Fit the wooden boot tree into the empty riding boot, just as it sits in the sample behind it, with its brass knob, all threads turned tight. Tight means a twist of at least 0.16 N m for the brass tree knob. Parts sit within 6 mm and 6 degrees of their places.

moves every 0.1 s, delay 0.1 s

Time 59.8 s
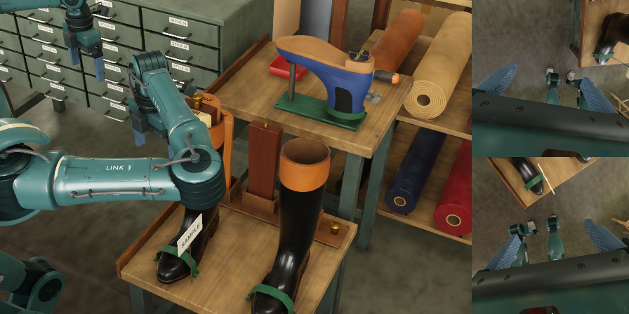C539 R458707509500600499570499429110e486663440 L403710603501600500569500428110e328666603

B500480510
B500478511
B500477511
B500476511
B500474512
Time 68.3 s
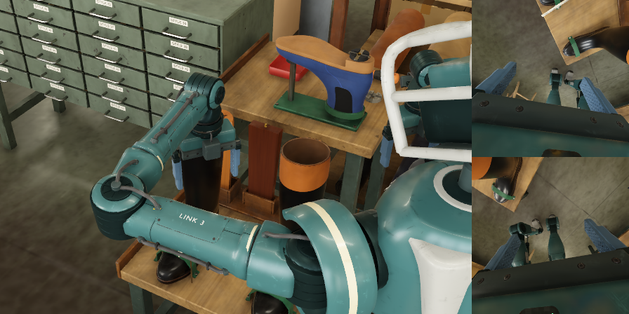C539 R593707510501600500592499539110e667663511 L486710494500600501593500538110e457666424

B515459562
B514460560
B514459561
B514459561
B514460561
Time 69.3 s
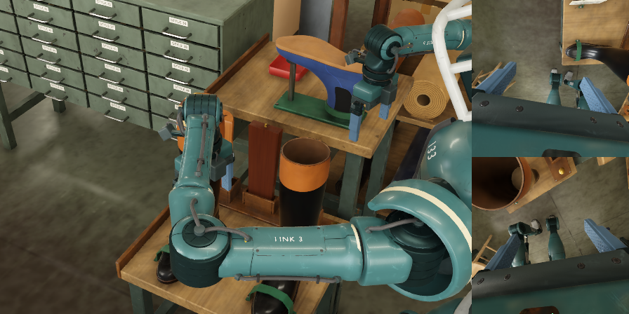C539 R576707537500600500567499574110e643663569 L486710477500600501568500573110e489666402

B511468548
B510470545
B509472543
B509474540
B508476536
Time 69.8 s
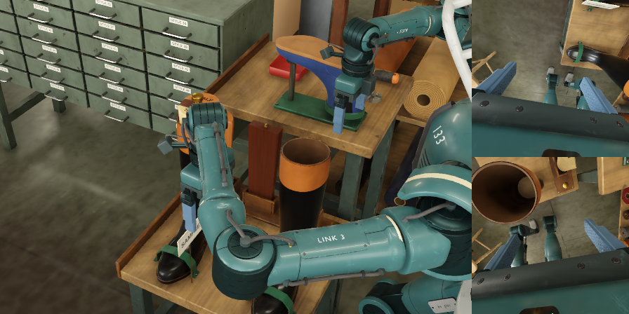C539 R566707545500600501553499585110e626663589 L488710470500600501554500584110e505666397

B507478532
B506481528
B505484525
B505486521
B504489516
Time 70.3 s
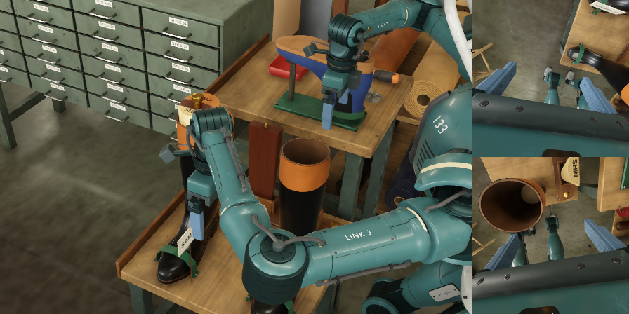C539 R559707550500600501543499590110e614663600 L490710466500600501544500590110e515666395

B503491512
B501495508
hold
hold
hold
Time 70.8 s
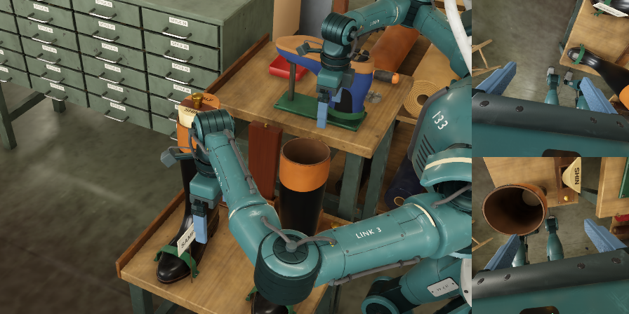C539 R557707551500600501539499592110e609663603 L491710465500600501540500592110e519666395

hold
R498501510500501500460
R495502520500502500460
R492504532500503500460
R491508539500503500467
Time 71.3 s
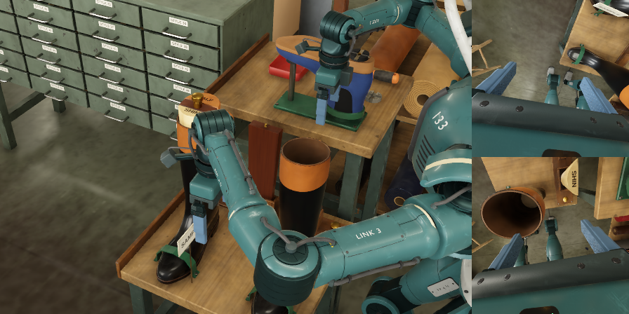C539 R556707555500600501540499592095e611664604 L491710464500600501540500592110e519666395

R491519541500503500500
R492531537500503500500
R495541528
R497546518
R499545511
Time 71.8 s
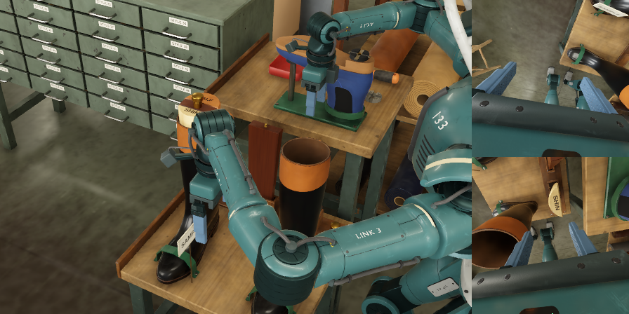C539 R551720574501600500545500589062e618669606 L491710465500600501540500592110e519666395

R500542509500501501500
R500532506
R500523504e501503500
R500511502501500500500e500501500
hold
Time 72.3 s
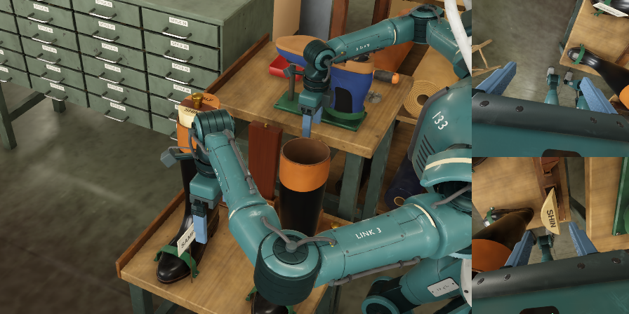C539 R551739578500600499546501589062e620675606 L491710465500600501540500592110e519666395

hold
hold
R499508500
R498516500
R498524499500501500500
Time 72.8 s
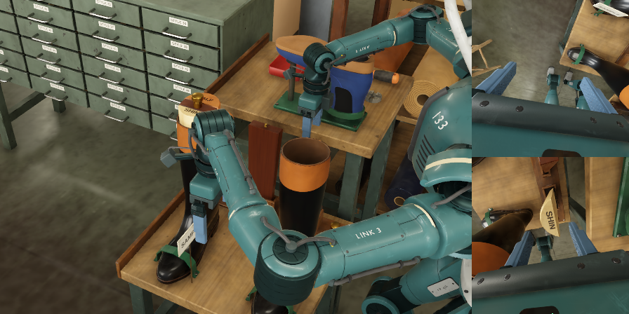C539 R551741578500600500546500589062e620676606 L491710464500600501540500592110e519666395

R498527499
R499526499
R499522500
R500518500
R500515500
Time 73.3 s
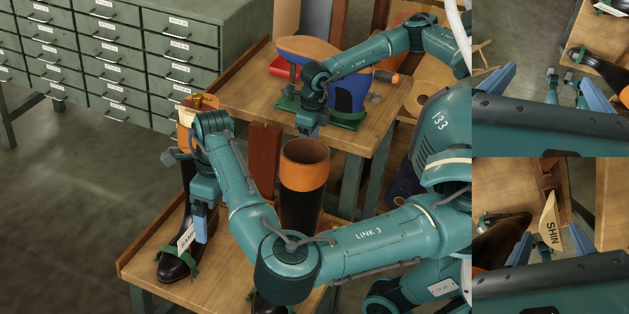C539 R550753578500600500546500589062e618681605 L491710465500600501540500592110e519666395

R500509500
hold
hold
R500499500500500500460
R500500500500500500460
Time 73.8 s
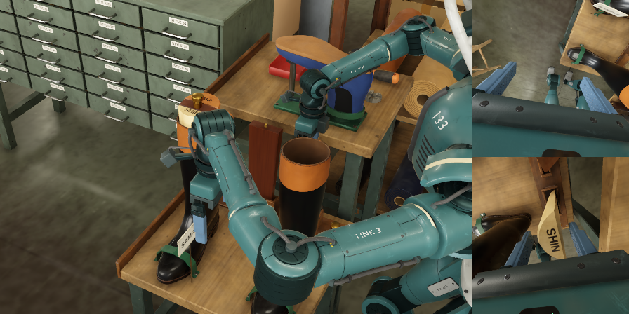C539 R550757577500600500546500589062e617682604 L491710465500600501540500592110e519666395

R500500500500500500460
R500500500500500500460
R500500500500500500460
R500500500500500500464
hold
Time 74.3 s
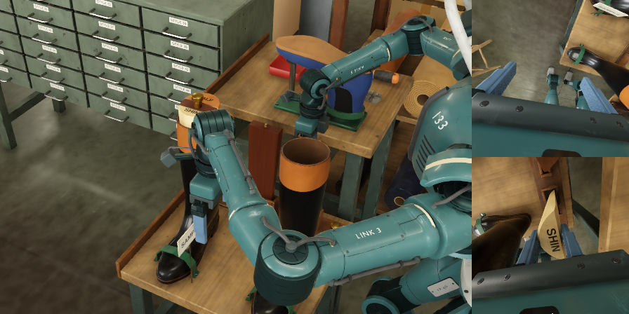C539 R550757578500600500546500589035e617682604 L491710465500600501540500592110e519666395

hold
R500490500
R500478500
R499464500
R499457499
R498451499e502480503
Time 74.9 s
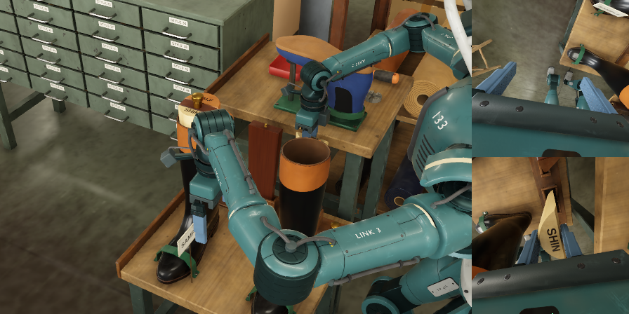C539 R550750578501600500546500589035e618680605 L491710465500600501540500592110e519666395

R499451499e503480503
R499448500e502482502
R500447499e500483501
R500444498e499481501
R500444498e499481500
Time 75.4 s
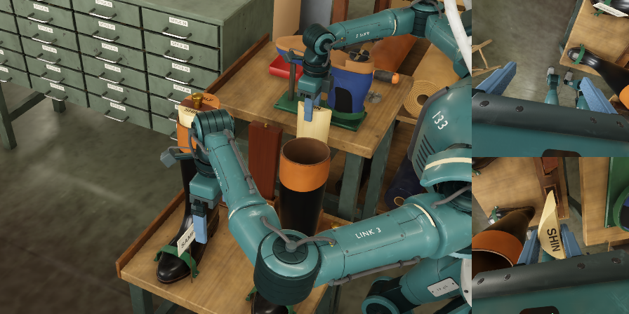C539 R550724577501600500546500589035e619670606 L491710465500600501540500592110e519666395

R499445498499500501500e497481499
R499444498e495481498
R500445497e494479497
R500444498e493473495
R499444498e494466493
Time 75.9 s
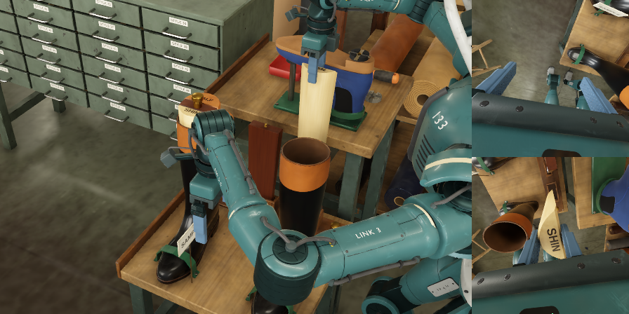C539 R550695576500600499546500589035e616660605 L491710465500600501540500592110e519666395

R499444498e498460491
R500445497e501456488
R500445497e502456485
R499444495e502456482
R497446490e500456478
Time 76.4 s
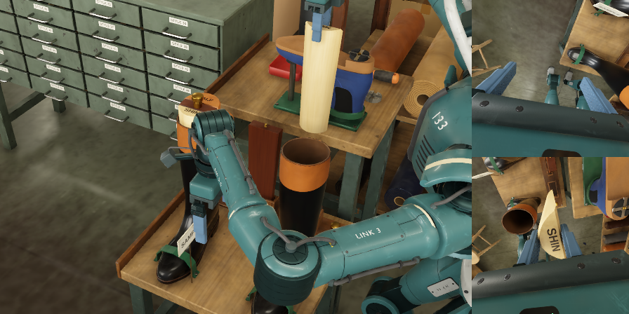C539 R550667575501600499547500588035e615639600 L491710465500600501540500592110e519666395

R495453477e497456473
R492464465501499501500e495458469
R489479455e491466469
R488493449e486477474
R487502447e481486477
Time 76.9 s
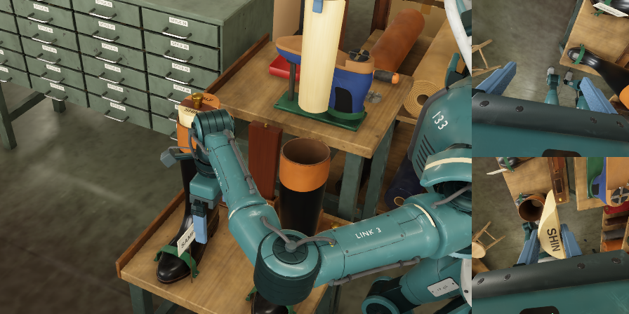C539 R547646562500600500546500589035e612618586 L491710465500600501540500592110e519666395

R487506448e478490477
R489507451500499499500e479492477
R490506455e480493478
R492504466e485495482
R494503476
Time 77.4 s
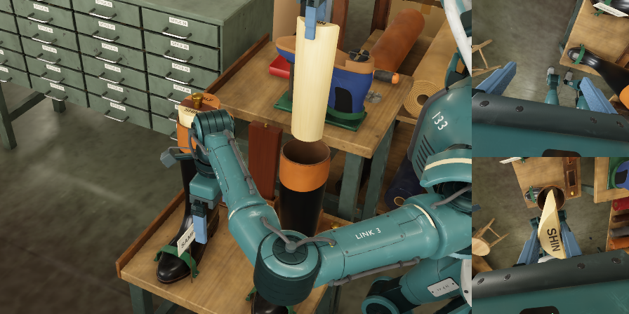C539 R541649536501600500545499589035e602612574 L491710465500600501540500592110e519666395

R497500488
hold
hold
hold
R500508500500500499500
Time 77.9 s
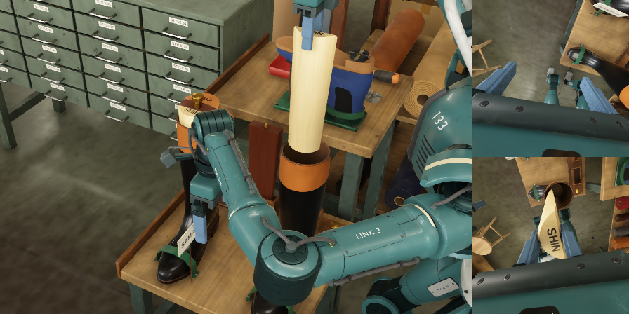C539 R539650529501600500546499589035e599612570 L491710465500600501540500592110e519666395

R500517500500500498500
R500527500
R500533500e497508509
R500542499e496510510
R500548499e493513509
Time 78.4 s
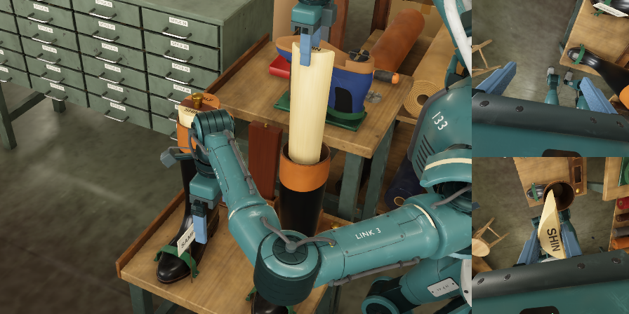C539 R539661529502600500545499589035e598615573 L491710465500600501540500592110e519666395

R500552499e491515508
R500553499e490516507
R500552498e488516505
R500552498e486517504
R500552499e485517502
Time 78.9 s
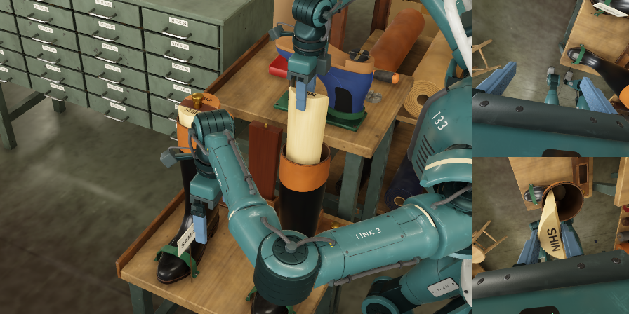C539 R539688528502600500545499589035e593623578 L491710465500600501540500592110e519666395

R500549499e485517501
R500542498e487516500
R500533498e489514500
R500525499e493512501
R500519499e494509500
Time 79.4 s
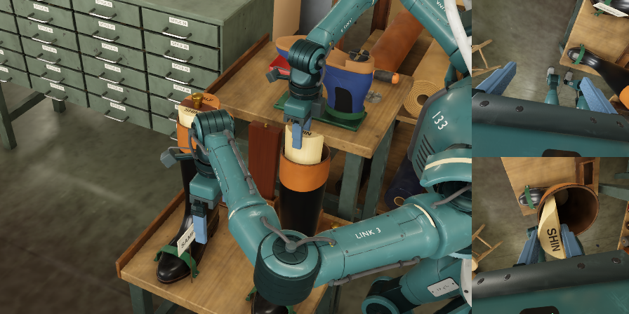C539 R539713528503600501545498589035e586631578 L491710465500600501540500592110e519666395

R500515499
R500514499
R500508499
hold
hold
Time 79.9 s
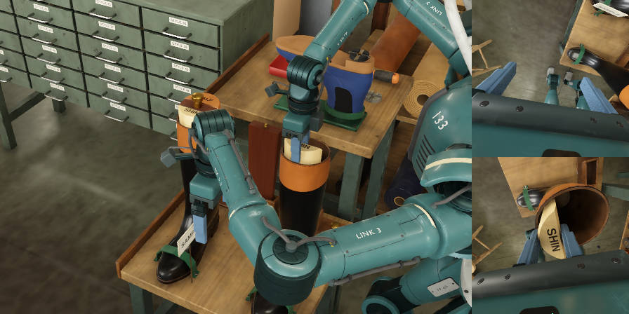C539 R539720528503600501545498589035e583634577 L491710465500600501540500592110e519666395

R501502499499500500514
R501500499
R500499500
hold
hold
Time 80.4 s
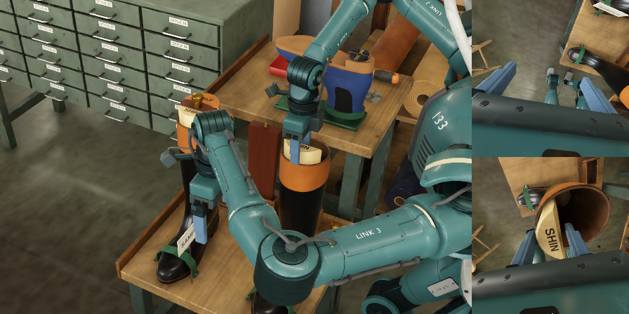C539 R539720528503600501545498589049e583634577 L491710464500600501540500592110e519666395

hold
hold
hold
R500489500
R500477502500500500529
R499468509500500502500
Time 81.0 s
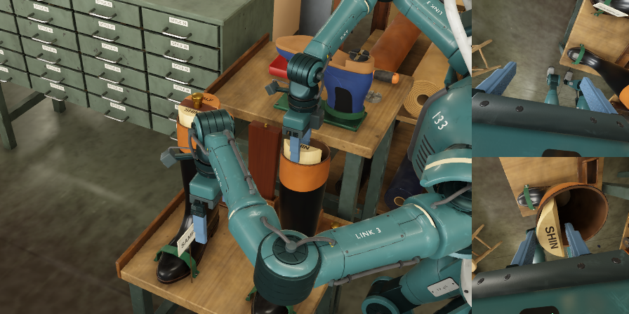C539 R539717528503600500545499589049e584634578 L491710465500600501540500592110e519666395

R497466520501500504500
R494478537503500506500e525491516
R491492550504500508500e527498520
R491501557505500509500e528504523
R490502558505500509500e527507522
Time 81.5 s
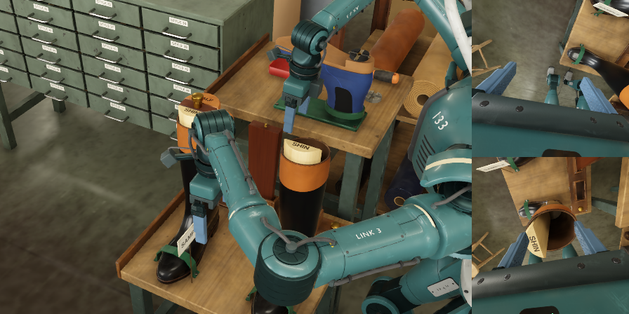C539 R536707545493600504545500589078e595629585 L491710464500600501540500592110e519666395

R487503557505500509500e523509519
R485507556505500509500e520517520
R482512554505500509500e514524519
R478515552505500508500
R474519548504500508500
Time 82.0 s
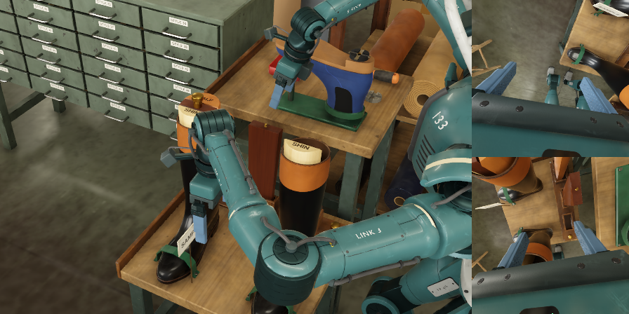C539 R528710574477596512545500589078e606637596 L491710465500600501540500592110e519666395

R472523543504500507500e494523506
R469527539504501506500e489527504
R467529536503501506500e483527500
R466530533503500506500e478522495
R466530532503500506500e478523493
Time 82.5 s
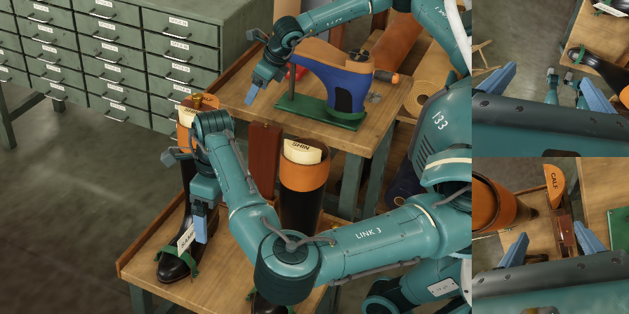C539 R512724595466592517546500589078e602650598 L491710465500600501540500592110e519666395

R467529530503500505500e476526491
R470526527502500505500e477526490
R476520520502500504500e483520490
R484514513501500503500e486514492
R491507506e492507495
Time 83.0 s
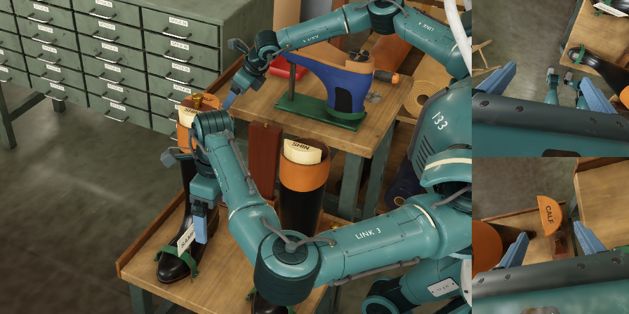C539 R497737609459589521545499589078e591662594 L491710465500600501540500592110e519666395

Re498501498
hold
hold
hold
hold
R497508501
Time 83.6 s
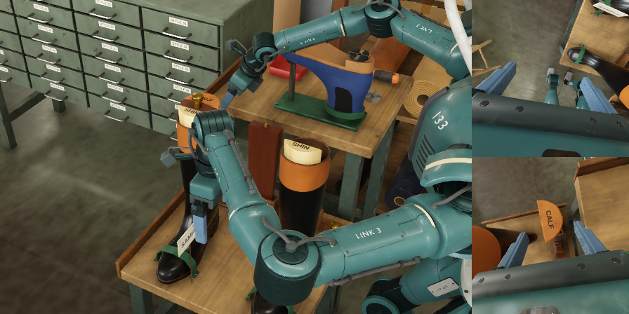C539 R496738610458588521545500589078e589664593 L491710465500600501540500592110e519666395

R494517503
R492525505501501500500
R491528506
R491528505
R492523505
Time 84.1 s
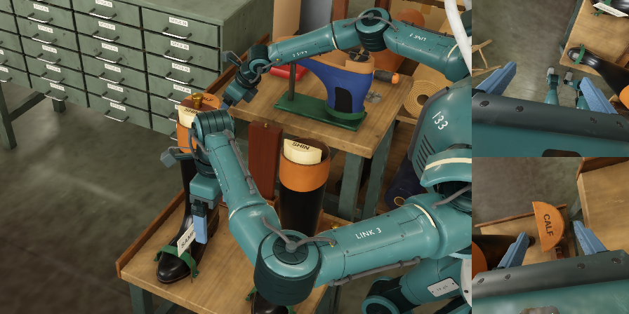C539 R492748613459588522546500589078e584671589 L491710464500600501540500592110e519666395

R493518504
R494515504
R496509502
hold
hold
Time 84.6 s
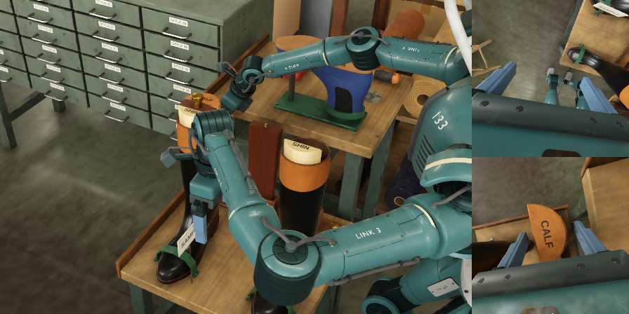C539 R489756614458588522546500589078e579680583 L491710465500600501540500592110e519666395

R500500501500500500460
R500500501500500500460
R500500500500500500460
R500500500500500500460
R500500500500500500460
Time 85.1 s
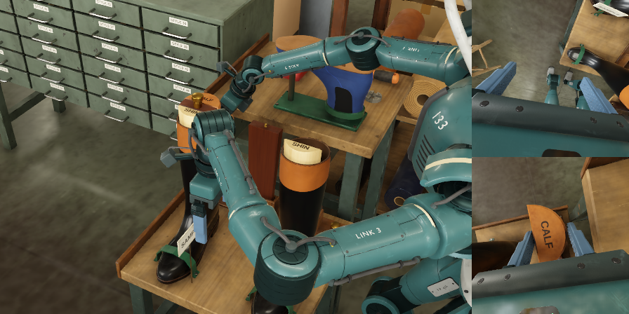C539 R489756614458588522546500589052e579680582 L491710465500600501540500592110e519666395

R500500500500500500490
R500500500500500500490
R500500500500500500490
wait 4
R500489500
R500477500
R499461502
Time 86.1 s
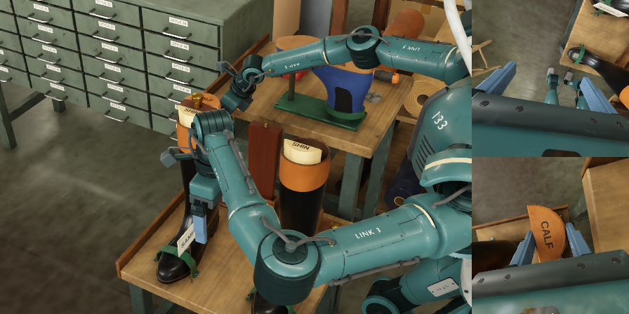C539 R489755614459589521546500589051e580680583 L490710465500600501540500592110e519666395

R499450500
R500446500
R500446499
R501445499
R501443498
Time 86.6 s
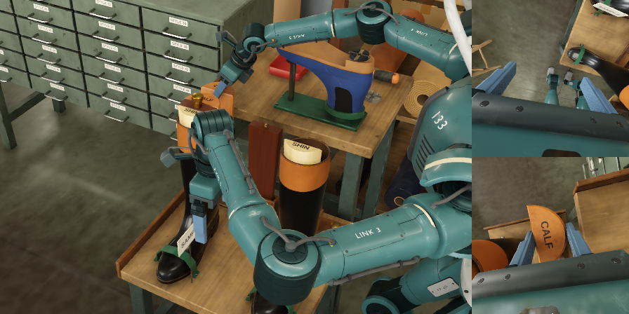C539 R490730614459588522546499589051e584666588 L491710465500600501540500592110e519666395

R502441498
R502441497
R503441497
R503442497e505472496
R503442497
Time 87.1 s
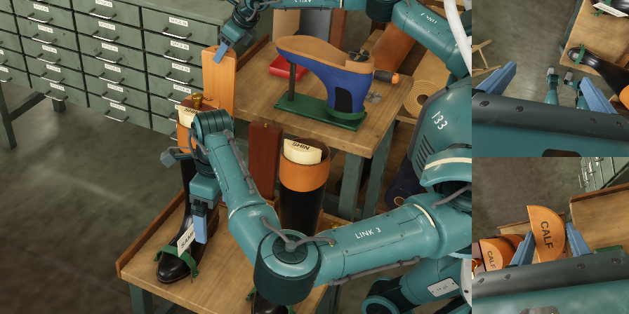C539 R491701613459589522546499589051e587652590 L491710465500600501540500592110e519666395

R503442497500500501500
R507442494
R512444490
R520449484
R526454480
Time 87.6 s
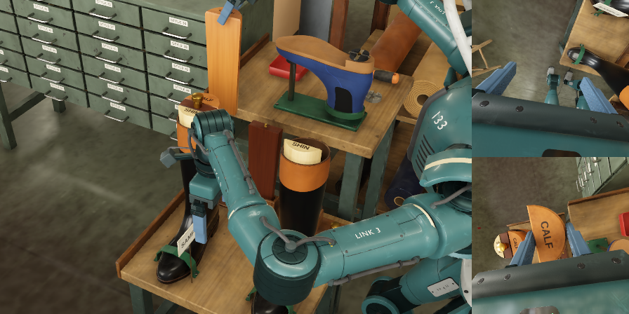C539 R495672610459589522546499589051e590639586 L491710465500600501540500592110e519666395

R533460475
R537466473
R539470471499500501500e536482509
R539471470e535483506
R540472469e532486504
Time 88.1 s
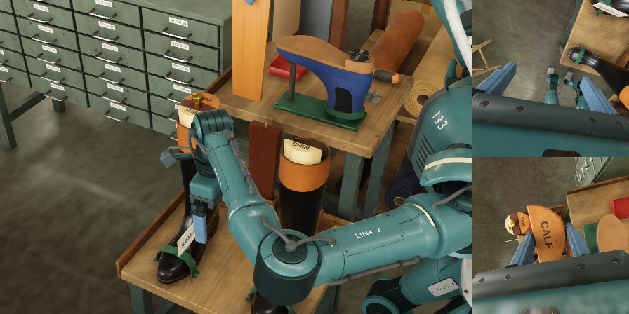C539 R513654597459588522546500589051e606628591 L491710465500600501540500592110e519666395

R539473468e528489502
R537475464e526489500
R535480460e522489498
R531486455e517490497
R527492450e512490495
